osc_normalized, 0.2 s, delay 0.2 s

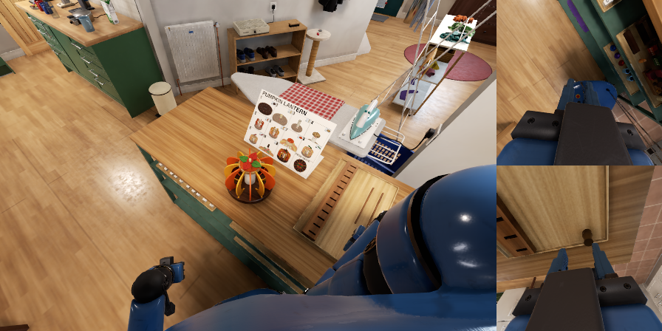R 178 -454 945, -6 14 -99, -85 -53 -2, 49. L 322 173 949, 37 -7 -93, -18 -98 0, 22. Base. Camera 101 -22 1741, 58 -18 -80, -30 -95 0

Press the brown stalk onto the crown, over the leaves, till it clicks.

[-0.006, -0.004, -0.024, 0.013, 0.005, 0.002, -0.03, 0.000, 0.000, 0.000, 0.000, 0.000, 0.000, 0.54, 0.000, 0.000, 0.000]
